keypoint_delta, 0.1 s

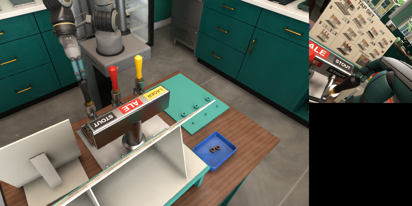R -232 413 551, 0 100 -1, 33 -1 -94, 38, tips 12 14 104, 20 64 105, 6 64 105. Base. Camera 747, 1 71 71, 100 -2 0

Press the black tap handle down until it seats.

R499511499501499504501500504t500500500i500500500m500500500 B500500500
